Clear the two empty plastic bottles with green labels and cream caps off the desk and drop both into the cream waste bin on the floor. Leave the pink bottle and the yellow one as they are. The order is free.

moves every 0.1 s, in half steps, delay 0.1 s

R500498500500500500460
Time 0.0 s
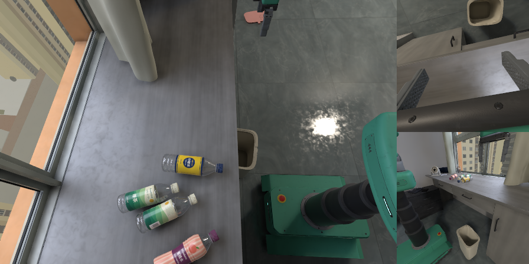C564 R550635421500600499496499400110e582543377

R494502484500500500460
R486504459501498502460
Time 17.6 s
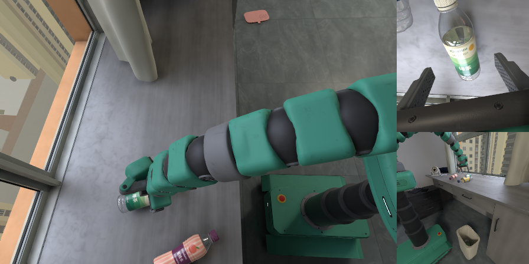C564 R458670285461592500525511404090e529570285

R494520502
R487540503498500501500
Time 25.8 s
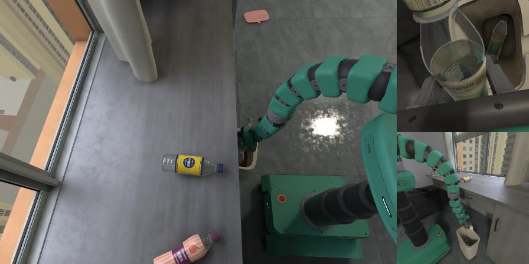C564 R550786380472592527592534482058e573664366

hold
hold
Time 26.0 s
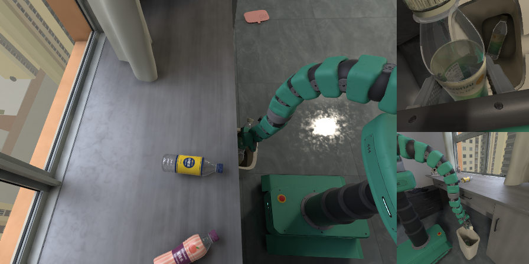C564 R550786380472592527592534482058e573665366

hold
R500496500500500500540
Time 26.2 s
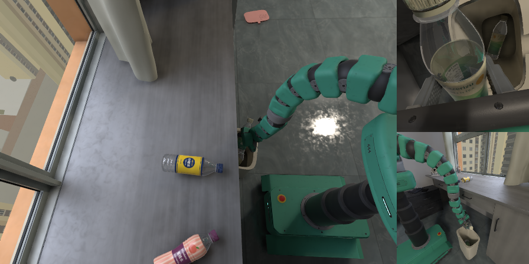C564 R550786380472592527592534482058e573665366

R500496500500500500540
R502498499500500500540
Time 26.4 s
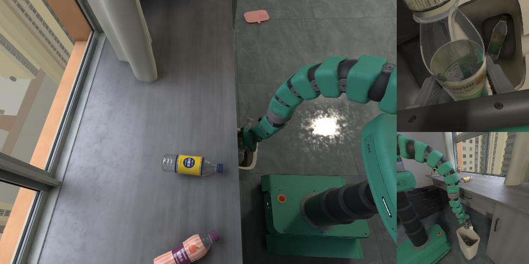C564 R550786380472592527592534482058e573665366

R502498499500500500540
R500498500500500500517
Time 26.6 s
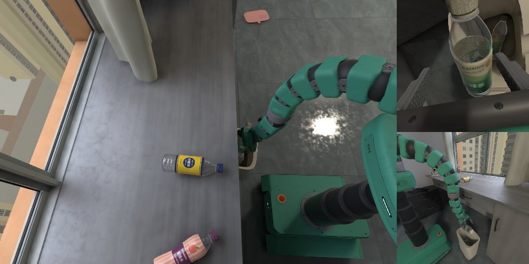C564 R550786380472592527592534482098e572665366

hold
hold
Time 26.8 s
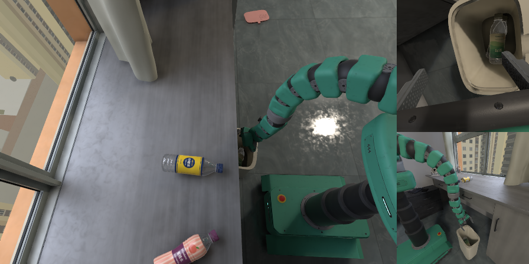C564 R550786380472592527592534482110e572665366

hold
R505486496
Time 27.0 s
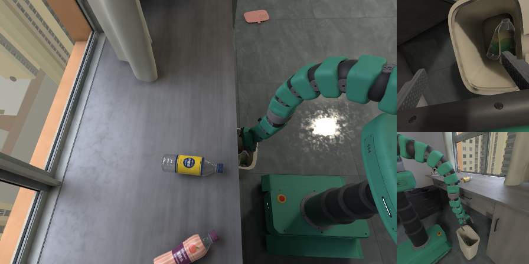C564 R550786380472592527592534482110e572665366

R512464489
R517442483
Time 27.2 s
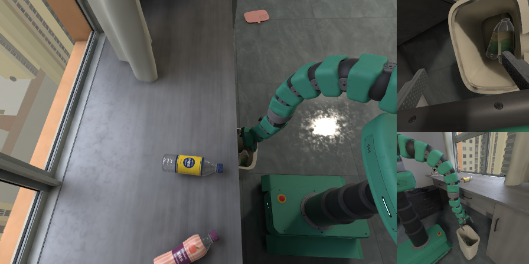C564 R551782378472592527592534482110e572661366

R518422481
R523414477
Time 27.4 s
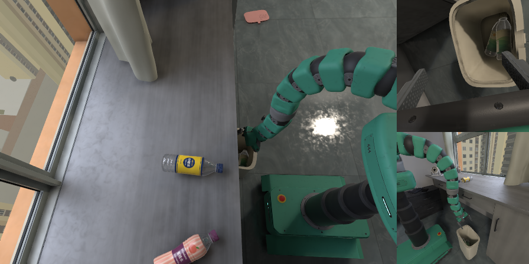C564 R553776377472592527592534482110e572657365

R524414476
R521424479
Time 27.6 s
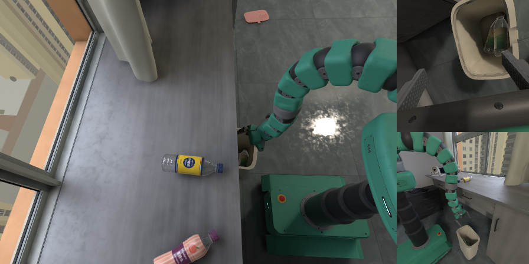C564 R556767374471592527592534482110e570648363

R515440487e486448462
R511462491e492466470
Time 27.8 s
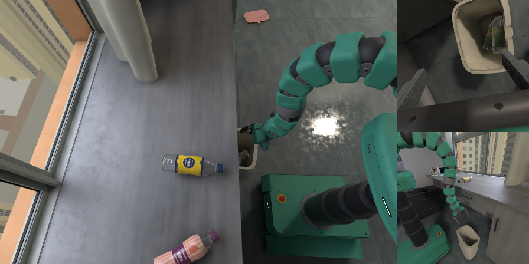C564 R558759372471592527592534482110e567640359

R500482497
hold
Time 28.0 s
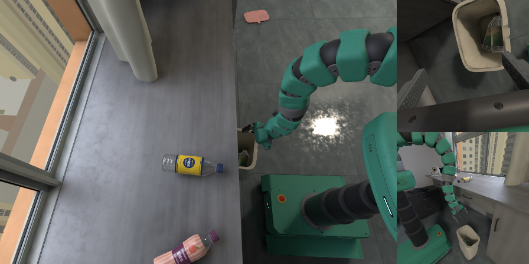C564 R559756371472592527592534482110e567636356

hold
hold
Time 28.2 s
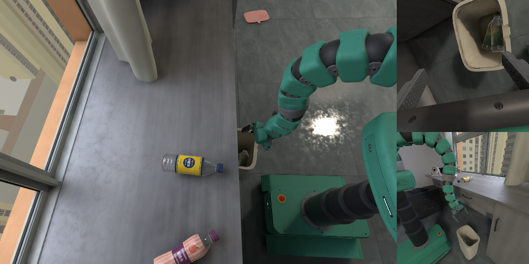C564 R559756371472592527592534482110e566635355

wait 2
R501496502
hold
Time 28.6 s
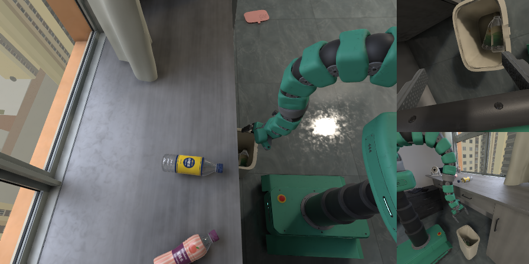C564 R559756371472592527592534482110e566635355

hold
R500498500
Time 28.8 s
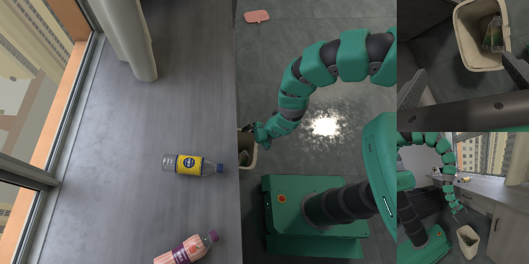C564 R559756371472592527592534482110e566635355

hold
hold
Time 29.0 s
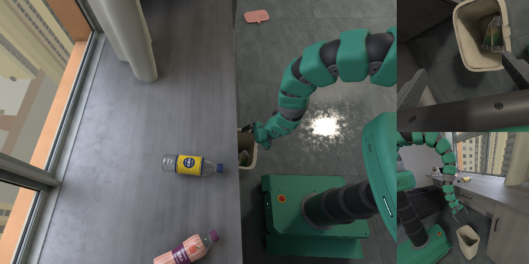C564 R559756372472592527592534482110e566635355

hold
hold
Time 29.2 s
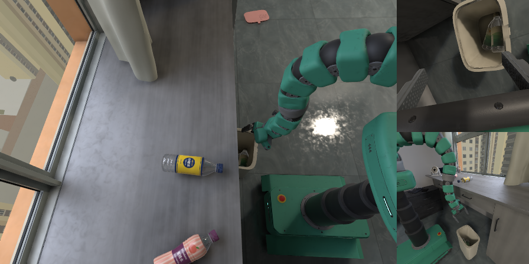C564 R559756372472592527592534482110e566635355

hold
hold
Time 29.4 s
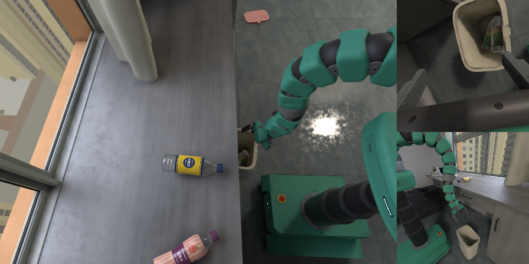C564 R559756372472592527592534482110e566635355

done
